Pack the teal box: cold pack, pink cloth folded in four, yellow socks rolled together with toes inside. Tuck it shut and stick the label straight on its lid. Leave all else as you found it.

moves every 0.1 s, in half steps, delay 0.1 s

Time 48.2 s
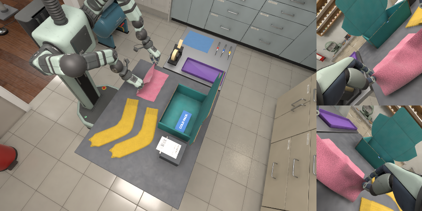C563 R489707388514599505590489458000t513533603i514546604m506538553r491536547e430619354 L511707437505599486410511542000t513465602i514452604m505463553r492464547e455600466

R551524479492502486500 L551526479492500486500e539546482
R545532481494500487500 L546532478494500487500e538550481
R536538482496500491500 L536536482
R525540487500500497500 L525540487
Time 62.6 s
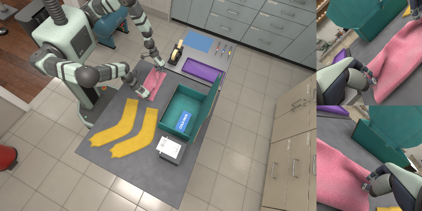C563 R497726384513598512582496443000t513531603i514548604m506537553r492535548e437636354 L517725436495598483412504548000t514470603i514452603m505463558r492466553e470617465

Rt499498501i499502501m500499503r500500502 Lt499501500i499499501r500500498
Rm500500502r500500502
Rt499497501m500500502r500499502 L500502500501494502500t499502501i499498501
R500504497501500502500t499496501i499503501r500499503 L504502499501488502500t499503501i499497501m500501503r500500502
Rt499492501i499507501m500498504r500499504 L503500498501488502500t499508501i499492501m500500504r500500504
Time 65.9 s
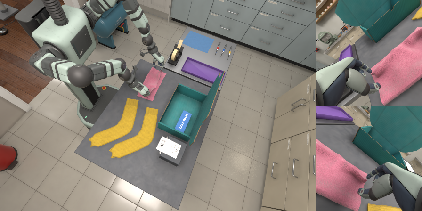C563 R494718384510598515586499448020t513516605i513563605m505536562r492534555e433630350 L515717437494598483407500536021t513483604i513437606m506463563r492466556e463609464

R519506496500486500500 L516508484500508500500
R524518493500484500500 L521518481500510500500
R520528493501488502500 L517526486500508500500
R510530498500492500500 L507528493
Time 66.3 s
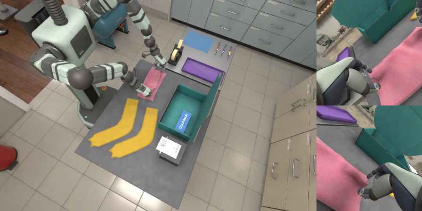C563 R498720383508599515590500456020t513516605i513563605m505536562r492534555e433632349 L519720434493598484409500541021t513483604i513437606m506463563r492466556e466612464

R501526502 L502524499
R497514502500500500500 L497512502
hold
hold
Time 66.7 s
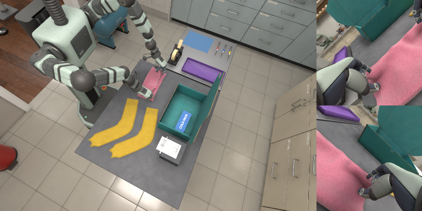C563 R499725383507599516591500458020t513516605i513563605m505536562r492534555e434635349 L519724433493598484409500542021t513483604i513437606m506463563r492466556e468616463

Rt500502500i500499500 Lt500498500i500502500
Lt500497500i500504499m500500499
Rt500506499i501495500m500500499r500500499 Lt501493499i501508498m500500497r500500498
Rt500501500i500499500m500500501r500500501 Lt500500501i500501500m499500500r500500499
Rt500502500i500497500m500500501 Lt500497500i500503500m500501500
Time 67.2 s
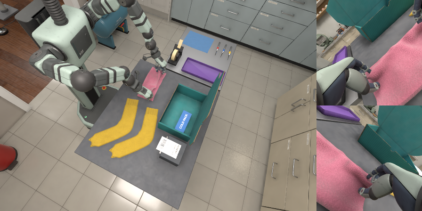C563 R499725383507599516591500458017t513519604i513561605m505536562r492534555e434635349 L519724433493598484409500542015t513480604i513442605m506463562r492466555e468616463

Ri500499500m500500501r500500501 Lt499501501i499498501m500500501r500500501
Rt500506499i500495499m500500498r500500498 Lt500499500
Rt500501500i500499500m500501500r500500499 Lt500495499i500504499
Rt500501500i500499500 Lt500499500i500501500
Rt500505499i500496499m500500499r500500499 Lt500497499i500503499
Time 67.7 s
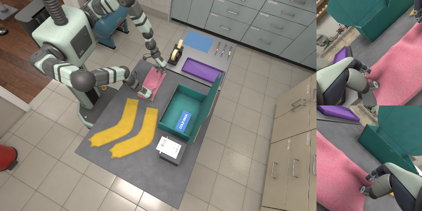C563 R499725383507599516591500458011t513523604i513557605m505536561r492534555e434635349 L519724433493598484409500542013t513479604i513442605m505463562r492466555e468616463

Rt500501500i500499500m500500501r500500501 Lt500500501i500499500
Rt500501501i500498501 Lt500501500
Rt500497501i500501501m500500501 Lt500497499i500503500r500500499
Rt500504499i500497499m500500499r500500499 Lt500499500i500499501r500500501
Rt500501500i500499500m500500499r500499500 Lt500499500i500502500r500500501
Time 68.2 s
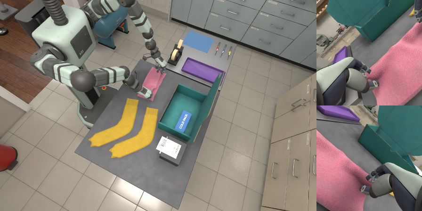C563 R499725383507599516591500458010t513524605i513556605m505537562r492534556e434635349 L519724433493598484409500542009t513476604i513445605m505463562r492466555e468616463

Rt500504499i500497499r500500499 Lt500498500r500500501
Rt500506499i500494499m500500498r500500498 Lt500500501i500501500
Rt501508498i501493498m500500497 Lt500499500i500501500r500500499
Rr500500498 Lt500495499i500505499m500500498r500500498
Rt500504499i500496499m500500497r500500498 Lt500498500i500502500m500500501r500500499
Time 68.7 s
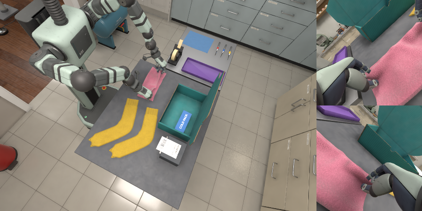C563 R499725383507599516591500458000t513530603i513550604m505537560r492534553e434635349 L519724433493598484409500542008t513475605i513445605m505463562r492466556e468616463

Ri500498500r500500498 Li500499500m500500501
Rm500500497r500500498 Lt500496499i500502499m499500500
Rt500502500i500497500r500500498 Lt501492497i501507498m500500497r500500498
Rt500503499m500500497r500500498
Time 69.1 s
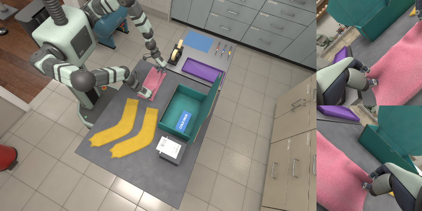C563 R499725383507599516591500458000t513533603i514548604m505537557r492534551e434635349 L519724433493598484409500542004t513472604i513447605m505463562r492466555e468616463

Rr500501498 Lm500500497r500500498
Rt500504499i501496499r500501498 Lt500498500m500500497r500500498
Rm500501499 Lr500500498
Rm500501499r500501498 Lm500500497r500500498
Rt500505499m500501499 Lt500497500i500502500r500500498
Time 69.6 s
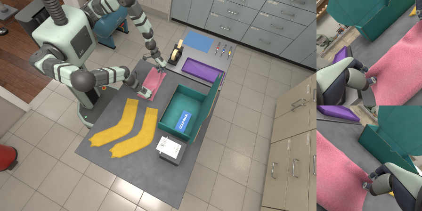C563 R499725383507599516591500458000t514533603i514547604m506537554r492535548e434635349 L519724433493598484409500542000t513467603i514452603m505463557r492466551e468616463

Rr500501499 Lt500497499m500500498r500500498
R498496501i500495499 L497496500i500504499m500500498r500499498
R494484502500500497500 L497484502499500498500t500496499m500500498r500499498
R491468501498500494500t500505498i501494498 L495468503499500496500m500499498
R486454500497500492500t500506498i501494498 L493454507498500494500r500499499
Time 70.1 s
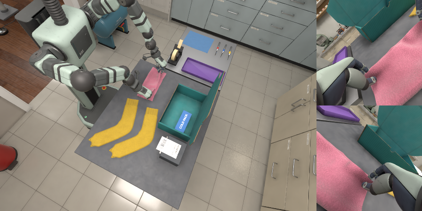C563 R499724383508598516591500458000t513533604i514547605m506538553r492536547e433634348 L519723433493598484409501542000t513466603i514453604m505463554r492465548e468615463

R486446500495500493500 L491446509497500492500i501504499r500499499
R486450500497500495500 L491450509495500493500
R488460501498500497500 L495460506497500495500
R494478502 L498478504i500505499
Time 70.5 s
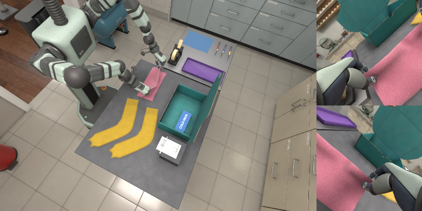C563 R497714383512598513591494458000t513533604i514547605m506538553r492536547e430628348 L518713435498598482409506542000t513466603i514452604m505462553r492464547e463608466

R498492501499500498500 L498492501t500495499
hold
Lt500494498i501505498
Lt500494498i501506498
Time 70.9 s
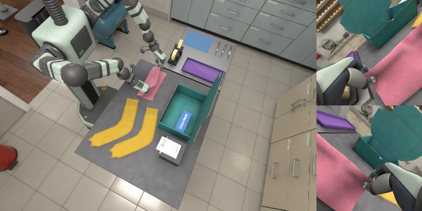C563 R496711383514598513590493458000t513533604i514547605m506538553r492536547e429626348 L518710435499598481409507542000t513466604i514453605m505462553r492464547e462606467

hold
R500508497499500496500 L503508500499500496500
R508522494496500491500e509526496 L510520500496500491500
R511534492494500487500 L516532501494500487500
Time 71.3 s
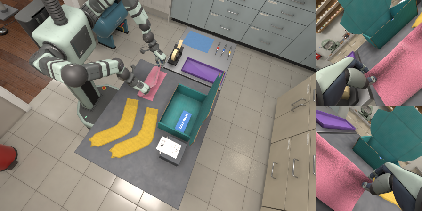C563 R497712383516598512590491458000t513533604i514547605m506538553r492536547e429626348 L519711435501598481410509542000t513466604i514453605m505462553r492464547e462606467

R515536494495500486500 L519536499494500485500
R514536492496500488500 L516536498495500486500
R510534493496500491500 L510534498496500491500
R503530498 L505530497
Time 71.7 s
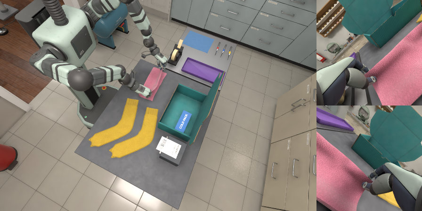C563 R501720381524597508589481459000t513533604i514547605m506538553r492536547e432633348 L523719435510597477411519541000t513466604i514453605m505462553r492464547e468614467

R498524501498500497500 L497526500499500498500
R496516501 L497516502499500498500
L497506502
hold
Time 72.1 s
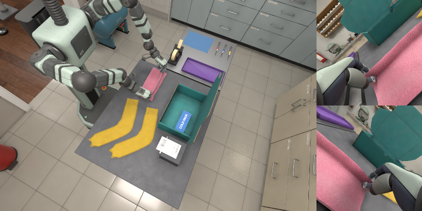C563 R501725381526596507589479459000t513533604i514547605m506538553r492536547e434637348 L523724435511596475411521541000t513466604i514453605m505462553r492464547e471619467

hold
R498498501498500490500 L497498500495500489500
R498498501492500479500 L499496498489500478500
R498498501487500470500 L498496501487500470500
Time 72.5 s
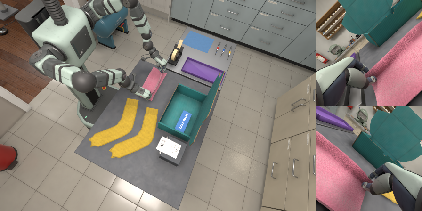C563 R501724381531595505588474460000t513534604i514547605m506538553r492536547e434637349 L523724434516595473412527540000t513466604i514453605m505462553r492464547e472620467

R498498501484502467500 L498496501487500468500
R498496501485502469500 L500498503487500470500
R497498500489500474500 L500498503487500475500
R497498500494500485500t499499500i500500499m500500502r500500502 L498498501491498484500t500501500i500500499m500500502r500500502
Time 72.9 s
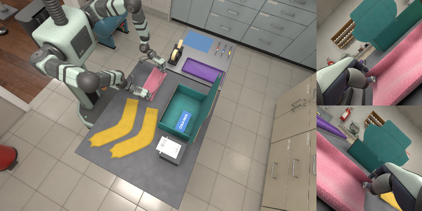C563 R502724381551586495579451463000t513534603i514547605m506538553r492536547e437642351 L524723434536586464421548537000t513466604i514453605m505462553r492464547e476627468

Rt499487501i499512501m500499503r500498505 Lt499514501i499489501m500501504r500502505
R497498500499500498500t499479501i499519501m500499508r500499506 Lt499522501i499481501m500502507r500502506
Rt500480501i499518501m500499504 Lt499520501i499482501m500501507r500501505
Rt500487500r500499504 Lt500512500r500500504
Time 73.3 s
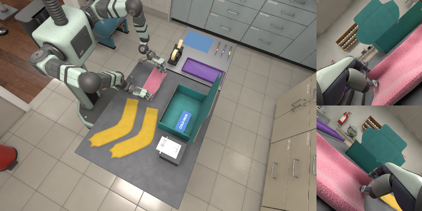C563 R502724380555583494577447465015t513521604i513561606m506537558r492535552e438643352 L524723434540583462423553535016t513480605i513439606m505464558r492466552e477631467

Rt500489500m500500503r500499503 Lt500509500m500499503
Rt499489500 Lt500509500
Rt499488500 Lt500510500m500500501
Rt499488500 Lt500510500
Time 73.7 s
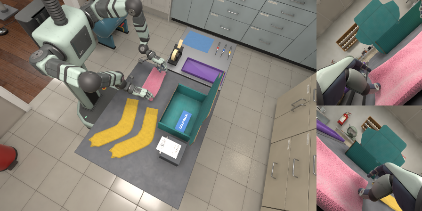C563 R502723381555583494577446465023t513516604i512567606m506536562r492534555e438643352 L524722434540583462423553535024t513484604i512432606m505463562r492466555e477631467

Rt499488500 Lt499510500
Rt499487501 Lt499510500
Lt499510500
Rt499487501 Lt499511500
Rt499487500
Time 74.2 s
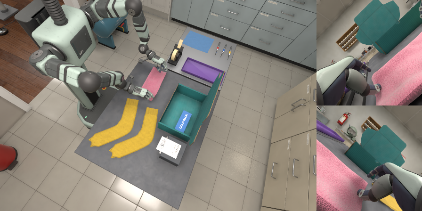C563 R502723380555583494576446464026t513513604i512567606m506537562r492534555e438643352 L524722434540583462423553535026t513487604i512432606m505463562r492466555e477631468

Lt499511500
Rt499486499
R496506501 L497504502
R496494501 L497492502t499511500
R494482502501500504500t498492500i500498500 L494480502502502503500t499505501i500502500
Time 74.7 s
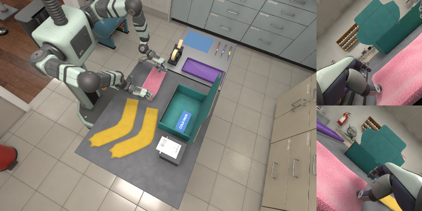C563 R502722380555583494577447464029t513511604i512567606m506537562r492534555e438642352 L524722434540583462423553535029t513489604i512432606m505463562r492466555e477631468

R484474509506500513500t499501501i500497500 L483474504506502513500t500499500
R472472515512500524500e479496466 L470472509512500524500t501490500i501506499m500500499r500500499
R459478519516500533500e479490471 L456480514516500533500t500499500i500501500m499500500r500501500
R453488521518500539500t500503500e485484482 L450490516518500539500t500499500i500501500
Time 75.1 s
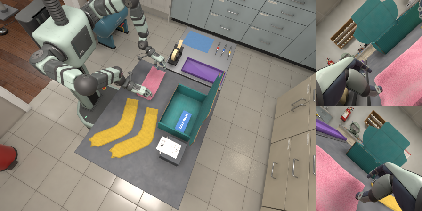C563 R498718383544590499583459462030t512508605i512565606m506537562r492534555e435641347 L520717435530590467417541538027t513489604i513436605m505463562r492466555e473621469

R454492522516500540500e488480489 L451496517519500541500t500497500i500499500r500500501
R457494523516500540500t500502500 L454498518519500541500i500503500
R463496521515500536500t500503500 L460498516517500535500t500492499i500508499m501500498r500499498
R472498515514498527500t500504500 L469498512513500525500t500498500i500499500m501500500r500500499
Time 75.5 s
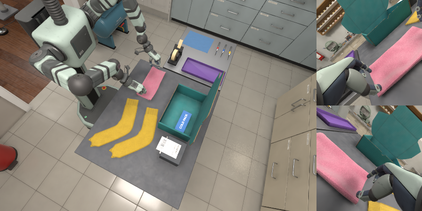C563 R488717388517598511590489458028t512510605i512565606m506537562r492534555e432637344 L509717440502598480410511542024t513487605i513437605m505463562r492466556e464609467

R481498508509498516500t501504499i501496499 L480498507506500515500r500500501
R492498503t500502500i500500499 L491498501502500506500m500500501r500500501
Rt500501500i500501500 L498500501
hold
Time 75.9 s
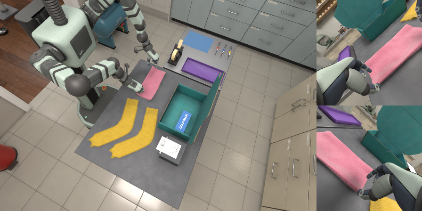C563 R485717389507598516591500458023t513514605i513563605m506537562r492534555e430636343 L506717441493598484409500542023t513485604i513436605m505463562r492466556e461606466

hold
hold
R491508504t500502500i500498500 L492506503t500498500
R482518510t500506499i500494499m500500499r500500499 L486514505t500494499i500505499m500500499r500500499
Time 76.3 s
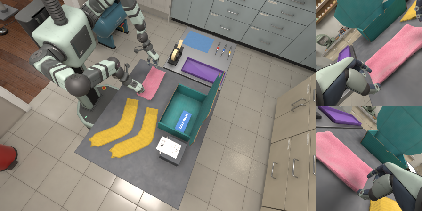C563 R485717389507598516591500458024t513514605i513565605m506537562r492534555e430636343 L506717441493598484409500542023t513486605i513435605m505463562r492466555e462606466

R478530511t500502500i500499500m500500501r500500501 L486524508t500499500i500501500m500500501r500501500
R481536511r500500501 L486532508t500498500i500502500m500500501r500501500
R487534506t500498500i500502500 L489534505t500502500i500499500r500500501
R494528502 L494528502
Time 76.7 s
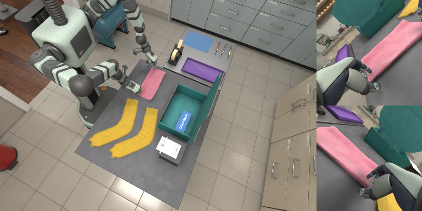C563 R481724391507598516591500458020t513517605i513563605m506536563r492534556e432639344 L503723442493598484409500542019t513483604i513438605m505464563r492467555e464609466

R497516500 L497514500
Rt500502500i500499500r500500499 Lt500499500i500501500
R500502500 L502500499
R503502498t500506499i500495500m500500498r500500498 L506500498t500494500i500505500m500500498r500500498
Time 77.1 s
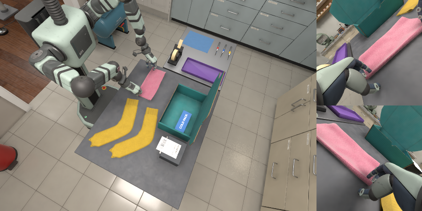C563 R481726391508598516591500458020t513517604i513563605m506537563r492534556e433641345 L503726442493598484409501542020t513483604i513438605m505463563r492466556e467612466

R507502495t500503500i500498500m499500500r500500501 L508500497t500498500i500501500m500500499r500500499
R507502495t500504500i500496500r500500501 L508500497t500496500i500503500
R505502497i500497501m500500501r500500501 L507500495t500497500i500502501m500500501r500500501e499506488
R505502497t500504500 L505500497
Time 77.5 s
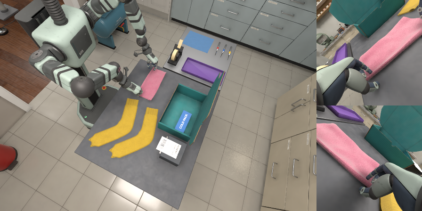C563 R483726390508598516591500458013t513521604i513557605m505536562r492534556e433641344 L505726442493598484409501542014t513479604i513442605m505464562r492466555e467613466

R505502497t500504500i500498501 L503500498t500497500i500503500
R506502498t500502500 L503502498t500496500i500504500
Rt500506499i500496499m500500498r500500498 L506502498
R502502499t500501500i500499500m499500500r500500499 Lt500496500i500503500
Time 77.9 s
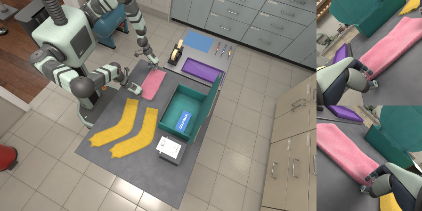C563 R484726390508598516591500458007t513525604i513552605m505536563r492534556e432642344 L506726441493598484409501542007t513475604i513447605m505464562r492466556e467613464

Ri500501500m499500500 Lt500498500
Rt500503499i500498499 Lt500497499i500502499m500500499r500500499
Rt501507498i501494499m501500497r500500498 Lt499500500i499499501m499500500r500500499
Lt499497500i500502501r500500501
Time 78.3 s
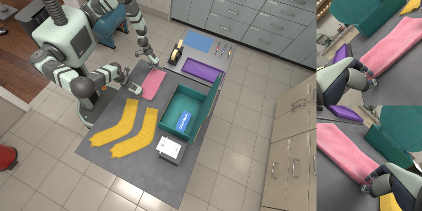C563 R484726390508598516591500458003t513528604i514550604m505536562r492534555e432642344 L507726441493598484409501542003t513472604i513450604m505464562r492466555e467613464

Rt500505499r500500498 Lr500500501
Rt500506499m500500497r500500498 Lt500498500i500501500m501500500
Ri500495498r500500498 Lt501493498i501506498m501500498r500500498
Rm500500497r500500498 Lt501492498i501508497m500500497
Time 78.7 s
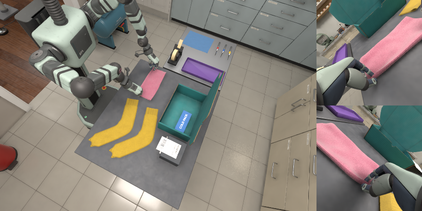C563 R484726390508598516591500458000t513530604i514548604m506536558r492534552e432642344 L507725441493598484409501542000t513470604i513451605m505464562r492466556e467613464

Rt500506498m500500497r500500498 Lm500500497r500500497
Rr500500498 Lm500500497
Rm500500498r500501498 Lm500500497r500500498
Rm500501498r500501498 Lr500500498
Lm500500497r500500498
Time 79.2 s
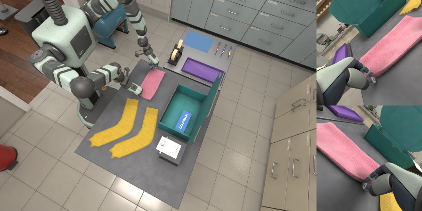C563 R484726390507598516591500458000t513532603i514546603m506537554r492534549e432642344 L506726441493598484409500542000t513467604i514454604m505463557r492466552e467613464

Rr500501499 Lr500500498
R500498500r500501499 L499498498m500500498r500500498
R502490499 L502488499m500500498r500500498
R503476498r500501499 L505476497r500499498
R507462495 L508462497m500499498
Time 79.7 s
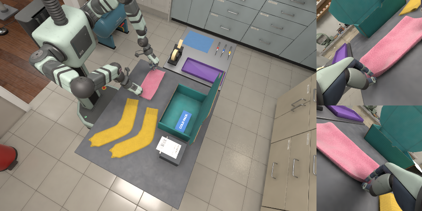C563 R485726390507598516591500458000t513532603i514546603m506538553r492536547e432641344 L507725441493598484409500542000t513467604i514454604m505463555r492466549e466613464

R508454497e492482496 L507454495r500499499
R508456497 L508456497r500499499
R505468497 L506468498
R503482498 L504482499r500499499
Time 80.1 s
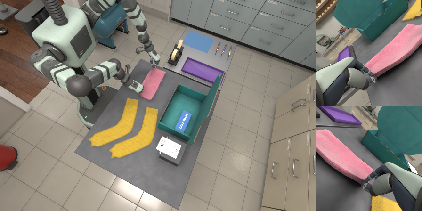C563 R486718389507598516591500458000t513532603i514546603m506538553r492536547e430637343 L509717440493598484409500542000t513467604i514454604m505462553r492465548e462607465

hold
R498498501
hold
R498496501 L499496498
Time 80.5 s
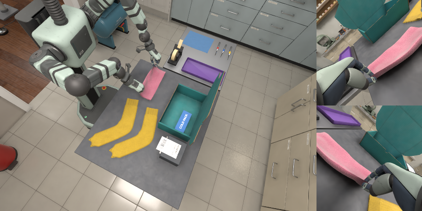C563 R487715388507598516591500458000t513532603i514546603m506538553r492536547e430635343 L509715440493598484409500542000t513467604i514454604m505462553r492464547e461606465

R505484497499500498500 L507484495
R516468491 L517468493499500498500
R526450484498502497500 L528450488
R532438483498500497500 L536440485499500496500
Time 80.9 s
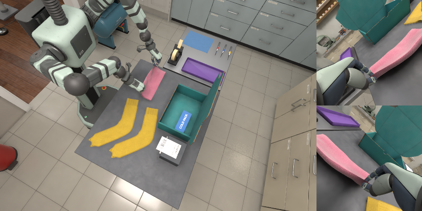C563 R489712387508598516591499458000t513532603i514546603m506538553r492536547e429634343 L511711439493598484409501542000t513467604i514454604m505462553r492464547e459604466

R535434480498500494500 L539434482498500494500
R538434478498500494500 L542434480497500492500
R541436478497500492500 L544436479497500492500
R542440480496500491500e495486503 L544440479497500492500
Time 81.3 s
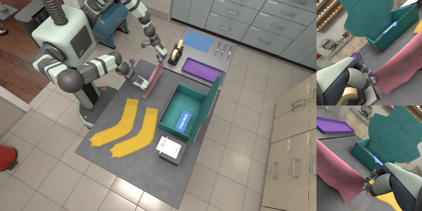C563 R497699383511598514591496458000t513532603i514546604m506538553r492536547e426627343 L520698435497598482409505542000t513467604i514454604m505462553r492464547e455600467

R533452484497500492500e498492504 L537452484495500493500
R524464488497500495500e501494504 L528464488495500493500
R513478494 L514478495
hold
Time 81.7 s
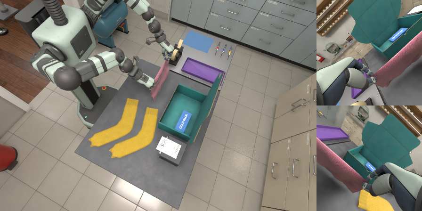C563 R505689379516598512590490458000t513532603i514546604m506538553r492536547e425624343 L528688431502598480409510541000t513467604i514454604m505462553r492464547e454599467

hold
L497500500
hold
hold
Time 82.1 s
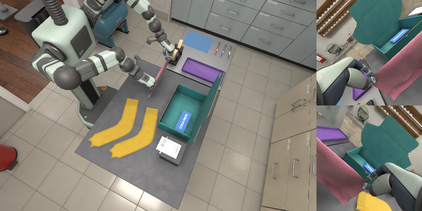C563 R505688379517598511590490458000t513532603i514546604m506538553r492536547e425624343 L529687431502598479410511541000t513467604i514454604m505462553r492464547e454599467

hold
hold
hold
hold
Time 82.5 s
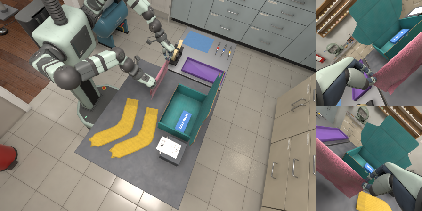C563 R505688379517598511590490458000t513532603i514546604m506538553r492536547e425624343 L529687431502598479410511541000t513467604i514454604m505462553r492464547e454599467

hold
hold
hold
hold
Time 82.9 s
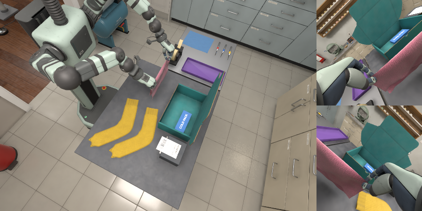C563 R505688379517598511590490458000t513532603i514546604m506538553r492536547e425624343 L529687431502598480410511541000t513467604i514454604m505462553r492464547e454599467

hold
hold
hold
hold
